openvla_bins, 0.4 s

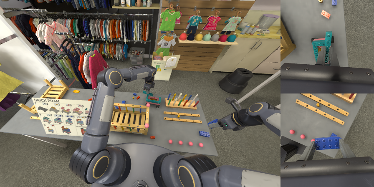R 431 168 549, -9 42 90, 92 -32 24, 63. L 68 -15 835, 0 63 78, 39 -72 58, 9. Base. Camera 769, 0 -63 -78

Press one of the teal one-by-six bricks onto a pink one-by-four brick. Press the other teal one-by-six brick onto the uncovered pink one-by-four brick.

128 128 128 128 128 128 117 128 128 128 128 128 128 0 128 110 128
